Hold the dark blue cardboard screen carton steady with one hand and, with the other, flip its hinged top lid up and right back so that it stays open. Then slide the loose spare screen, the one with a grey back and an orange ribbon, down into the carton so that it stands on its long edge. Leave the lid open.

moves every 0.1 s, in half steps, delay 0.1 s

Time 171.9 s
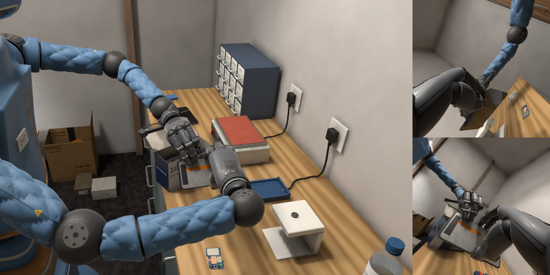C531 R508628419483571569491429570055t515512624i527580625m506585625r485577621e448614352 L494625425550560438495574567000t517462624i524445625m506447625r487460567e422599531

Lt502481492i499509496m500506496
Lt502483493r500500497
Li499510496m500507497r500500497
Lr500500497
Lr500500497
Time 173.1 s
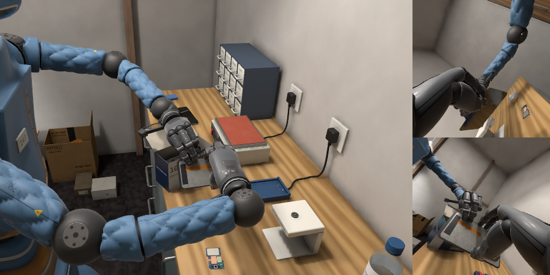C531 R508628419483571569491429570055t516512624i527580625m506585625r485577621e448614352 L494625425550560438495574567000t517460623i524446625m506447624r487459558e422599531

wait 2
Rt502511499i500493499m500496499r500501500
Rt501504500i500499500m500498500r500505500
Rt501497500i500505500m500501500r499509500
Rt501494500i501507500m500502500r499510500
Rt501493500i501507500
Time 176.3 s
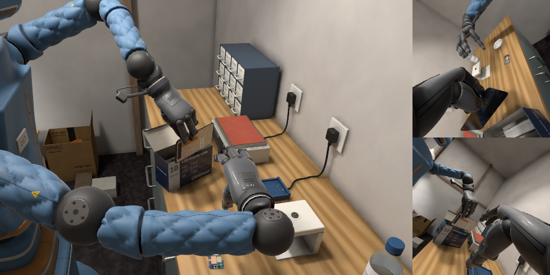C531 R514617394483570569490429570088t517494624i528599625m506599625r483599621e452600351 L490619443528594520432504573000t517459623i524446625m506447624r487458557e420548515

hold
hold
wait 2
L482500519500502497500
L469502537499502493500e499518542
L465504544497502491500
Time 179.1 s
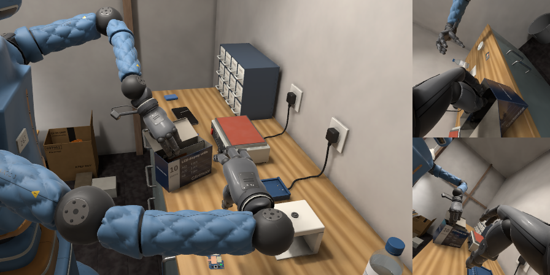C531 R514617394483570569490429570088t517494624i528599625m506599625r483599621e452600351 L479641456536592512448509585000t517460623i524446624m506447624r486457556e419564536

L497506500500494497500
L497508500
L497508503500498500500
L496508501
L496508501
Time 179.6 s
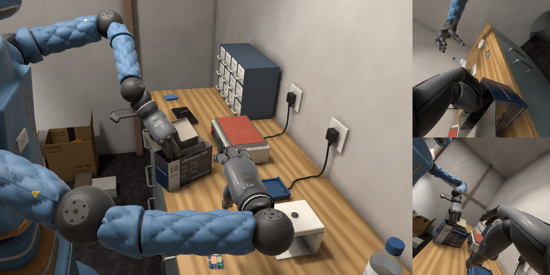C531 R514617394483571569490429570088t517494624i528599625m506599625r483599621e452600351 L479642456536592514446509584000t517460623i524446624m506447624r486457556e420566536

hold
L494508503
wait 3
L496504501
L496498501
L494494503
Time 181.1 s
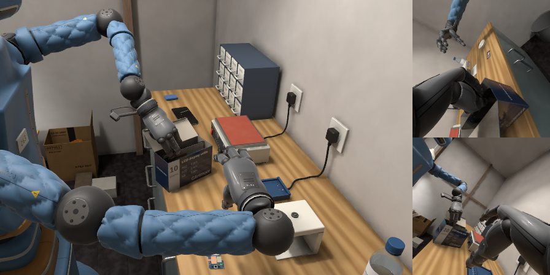C531 R514617394483570569490429570088t517494624i528599625m506599625r483599621e452600351 L479641456536592514446509584000t517460623i524446624m506447624r486457556e419565536

hold
hold
L496500501
hold
L496502501
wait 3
L496502501501500499500
L494504500503500497500
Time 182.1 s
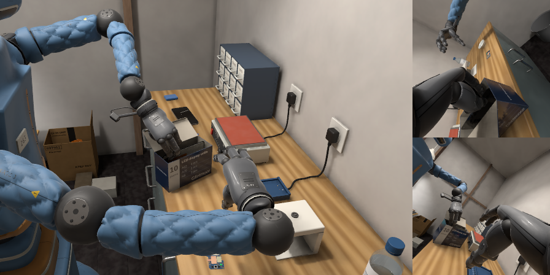C531 R514617394483570569490429570088t517494624i528599625m506599625r483599621e452600351 L479641456536592514446509584000t517460623i524446624m506447624r486457556e420566536

L494506500
L496508501501500499500
L497508503
L496510504
hold
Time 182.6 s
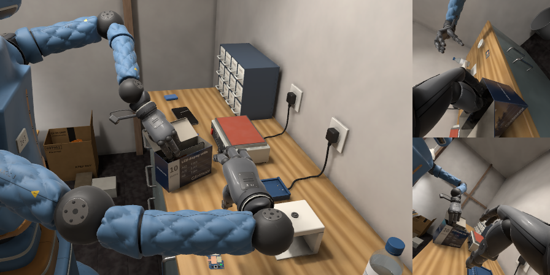C531 R514617394483571569490429570088t517494624i528599625m506599625r483599621e452600351 L479643456538591515446509584000t517460623i524446624m506447624r486457556e420567536

L496510504
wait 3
L496506504
L496500504
L497496503
L497492503
hold
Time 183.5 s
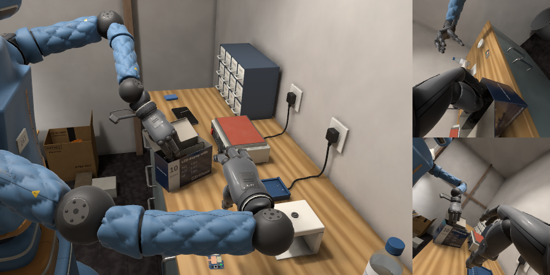C531 R514617394483570569490429570088t517494624i528599625m506599625r483599621e452600351 L479642456537591515446508584000t517460623i524446624m506447624r486457556e420566536

L496494501i499510497m500507496
hold
hold
hold
L496502501
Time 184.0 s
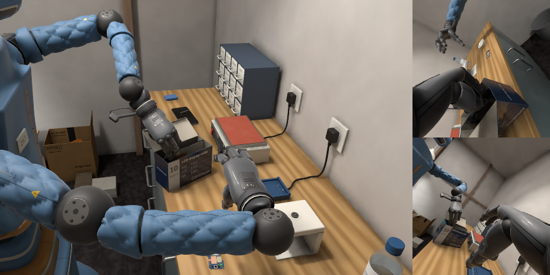C531 R514617394483570569490429570088t517494624i528599625m506599625r483599621e452600351 L479641456537591515446508584000t517460623i524446625m506447624r486457556e420566536

L496502504501498499500e509502480
L496504504e509502480
L496506501
L496510501
L496508501
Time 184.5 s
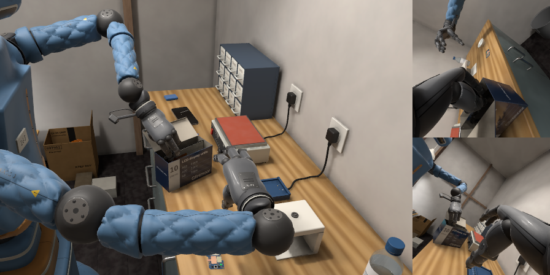C531 R514617394483570569490429570088t517494624i528599625m506599625r483599621e452599351 L479642456538591516445508583000t517460623i524446625m506447624r486457556e420566535

L497506503
hold
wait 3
L496500501
L496496501
L497492503
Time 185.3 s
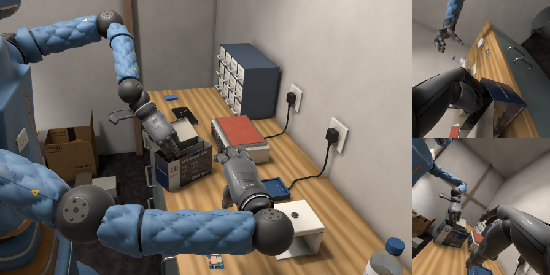C531 R514617394483571569490429570088t517494624i528599625m506599625r483599621e452599351 L479643456538591516445508583000t517460623i524447625m506447624r486457556e420566535

L497488503
R484496504 L496490501
hold
hold
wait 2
L499502501499502501500
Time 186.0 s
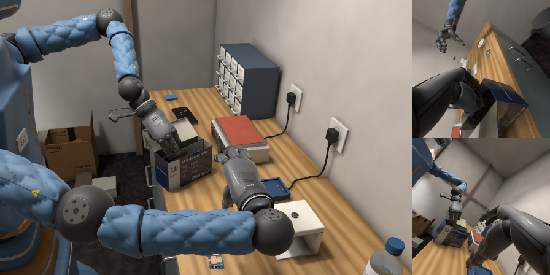C531 R514617394483570569490429570088t517494624i528599625m506599625r483599621e452600351 L479641456538591516445508583000t517460623i524446625m506447624r486457556e420565535

L499504501497502503500
L499506501497500503500
L497508503
L497508503
L497510503
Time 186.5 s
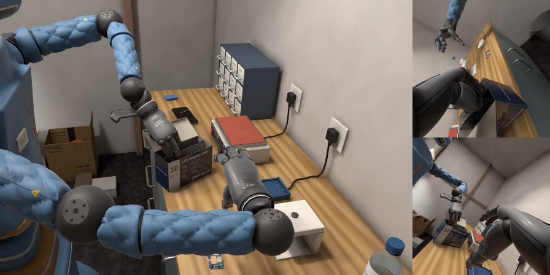C531 R514617394483570569490429570088t517494624i528599625m506599625r483599621e452600351 L479642456536592514446508584000t517460623i524446625m506447624r486457556e420566536

hold
hold
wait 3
L494504503
L494498503
L496494501
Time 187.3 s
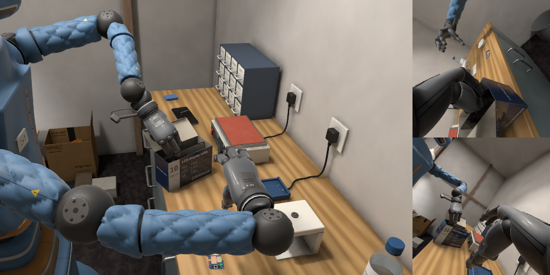C531 R514617394483570569490429570088t517494624i528599625m506599625r483599621e452600351 L480642456536592514446509584000t517460623i524447625m506447624r486457556e420566536

L496490501
Lt503484494i499511495m500506497
hold
hold
hold
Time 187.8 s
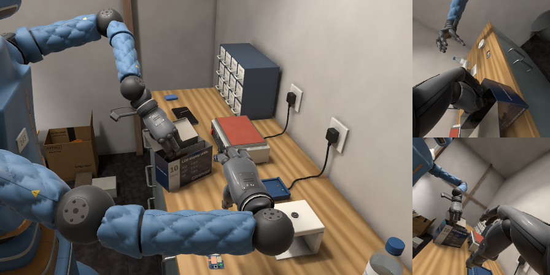C531 R514617394483570569490429570088t517494624i528599625m506599625r483599621e452600351 L479641456536592514446508584000t517460623i524447624m506447624r486457556e420565536

hold
L494502503499500501500
L494504506
L494506506
L494508503
L496508501
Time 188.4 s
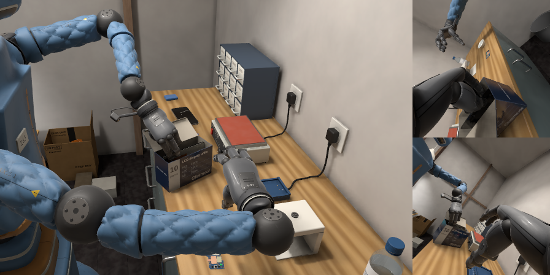C531 R514617394483571569490429570088t517494624i528599625m506599625r483599621e452600351 L479642457535593514446509584000t517460623i524447624m506447624r486457556e419566536

L497508503
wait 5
L494504503
L494498503
L497494503
L497490503
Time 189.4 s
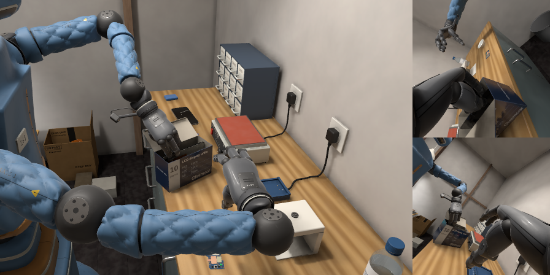C531 R514617394483570569490429570088t517494624i528599625m506599625r483599621e452600351 L479642457536592514446509583000t517460623i524447624m506447624r486457556e420566536

L496490501
Le506492483
hold
hold
hold
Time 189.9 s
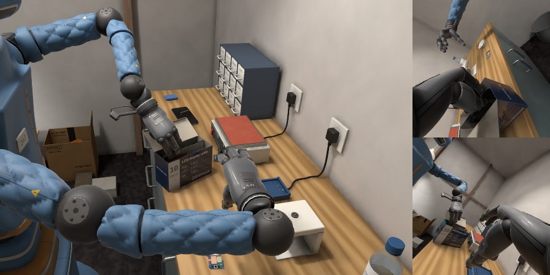C531 R514617394483570569490429570088t517494624i528599625m506599625r483599621e452599351 L479641457535593514446509583000t517460623i524447624m506447624r486457556e419564536

L497502500
L500504497501498499500
L499504496
L497504497501498499500
L497506500
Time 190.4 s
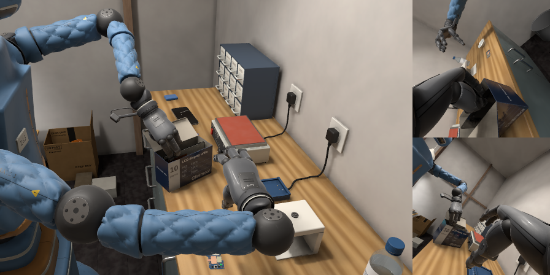C531 R514617394483570569490429570088t517494624i528599625m506599625r483599621e452599351 L479642456536592515445508583000t517460623i524447624m506447624r486457556e420565535

L497506503
L497506503
L497510503
hold
hold
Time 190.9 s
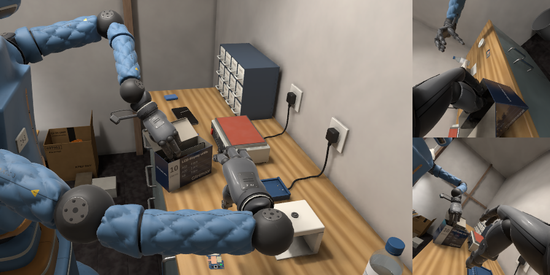C531 R514617394483571569490429570088t517494624i528599625m506599625r483599621e452599351 L480643455536592515445508583000t517460623i524447624m506447624r486457556e420566535

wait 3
L496504504
L496498504
L496494504
L496490504
hold
L496496501
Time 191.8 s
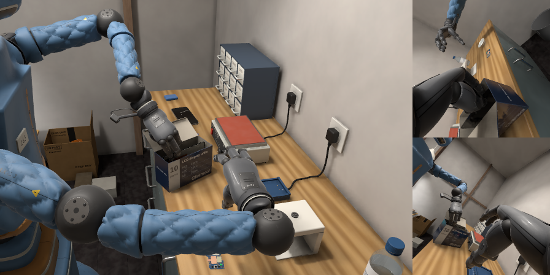C531 R514617394483571569490429570088t517494624i528599625m506599625r483599621e452599351 L480642456536592515444508583000t517460623i524447624m506447624r486457556e420565535

hold
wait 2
L494502503
L494504503500498497500
L494504503
hold
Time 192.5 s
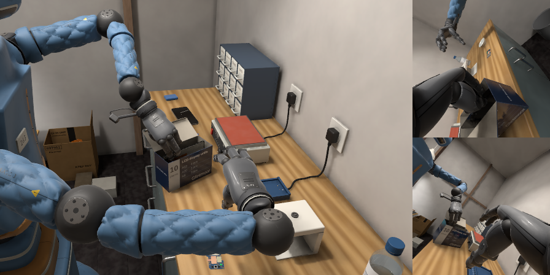C531 R514617394483570569490429570088t517494624i528599625m506599625r483599621e452599351 L479642456537592516444509582000t517460623i524447624m506447624r486457556e420566535

hold
hold
hold
L496500504
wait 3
L496500501
L496502501
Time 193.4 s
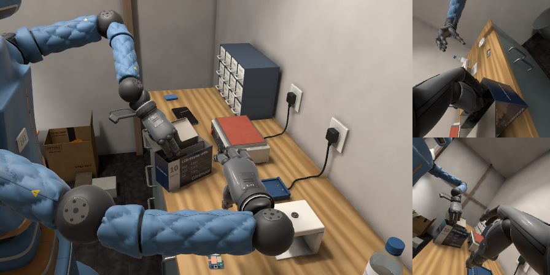C531 R514617394483570569490429570088t517494624i528599625m506599625r483599621e452599351 L479642456537592516444509582000t517460623i524447624m506447624r486457556e420566536

hold
L497504500
L497504500
L497504503
hold
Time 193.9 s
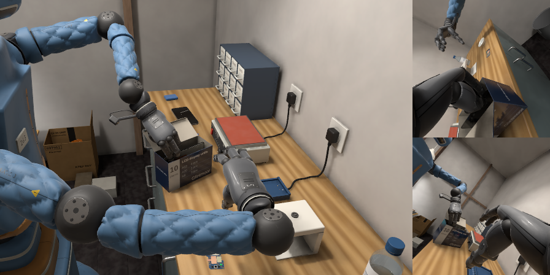C531 R514617394483570569490429570088t517494624i528599625m506599625r483599621e452599351 L479643456537592516444509582000t517460623i524447624m506447624r486457556e420567535

hold
L496500501
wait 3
L496506501
L496512501t502488496i499508497m500504498
Lt501496499i500503499m500501499
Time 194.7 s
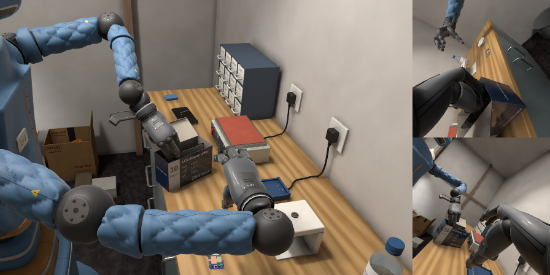C531 R514617394483570569490429570088t517494624i528599625m506599625r483599621e452599351 L479644456537592516444509582000t517460623i524447624m506447624r486457556e420568536

Lt500501500i500499500m500499500
Lt500501500i500499500m500499500
Lt500502500i500498500m500498500
Li500498500
hold
Li500498500m500499500r500500501
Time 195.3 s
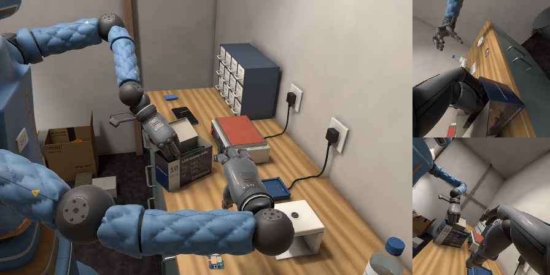C531 R514617394483570569490429570088t517494624i528599625m506599625r483599621e452599351 L479645456537592516444509582002t517463624i524444625m506444624r486457556e421569536

L497498503t500501500m500499500r500501505
L497484503m500499500r500503506
L497466503m500499500r500503507
L496448501r500501506e498454480
L496436498t500503500i500497500m500497500e495444480
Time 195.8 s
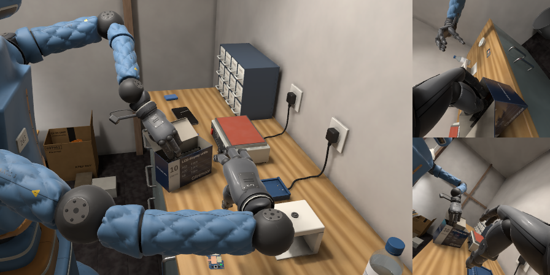C531 R514617394483570569490429570088t517494624i528599625m506599625r483599621e452599351 L479641456537592516444509582005t517464624i524442625m506443624r487460562e420566536

L495430491t500508500i501492500m500491500r500500503
L495430483t500513500i501487500m500486500
L494438464t500517500i502484500m500483500
L493450446t500519500i502482500m500482501
L492460436t500519500i502482500m500482500e515476431
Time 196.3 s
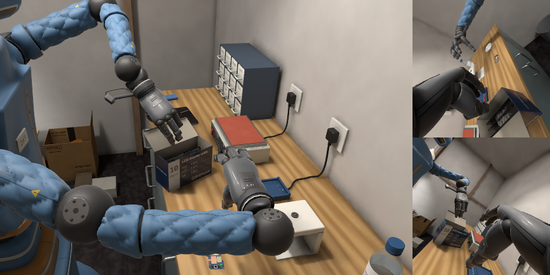C531 R514617394483571569490429570088t517494624i528599625m506599625r483599621e452600351 L479623452537592516444509582029t517475624i526430625m506430624r487460567e417551532

L492464439t500514500i501487500m500487500
L493478463i501492500
L495492489
Li500499500
hold
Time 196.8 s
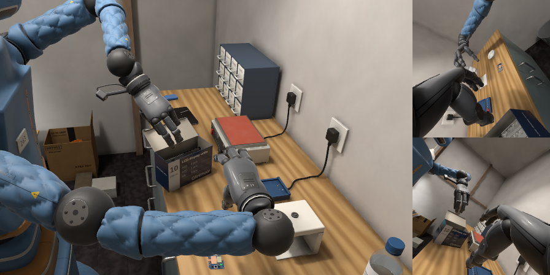C531 R514617394483570569490429570088t517494624i528599625m506599625r483599621e452600351 L478616439537592516444508582067t517495624i527412625m506412624r487460567e418546521

hold
hold
hold
hold
hold
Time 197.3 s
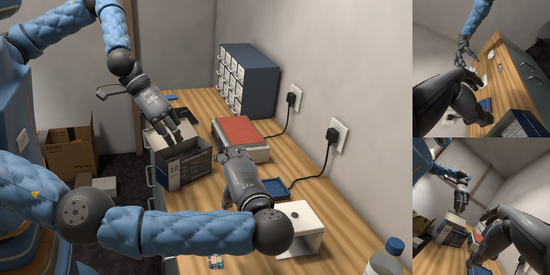C531 R514617394483570569490429570088t517494624i528599625m506599625r483599621e452600350 L478616439537592516444509582067t517495624i527411625m506412624r487460567e418546521

hold
hold
hold
hold
hold
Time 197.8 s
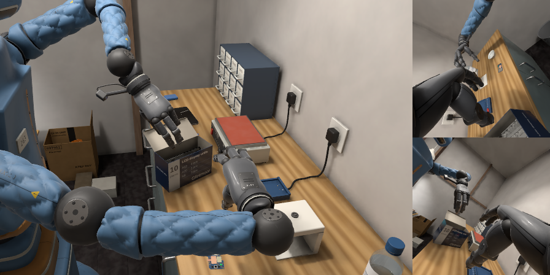C531 R514617394483570569490429570088t517494624i528599625m506599625r483599621e452600350 L478616439537592516444509582067t517495624i527411625m506412624r487460567e418546521

done
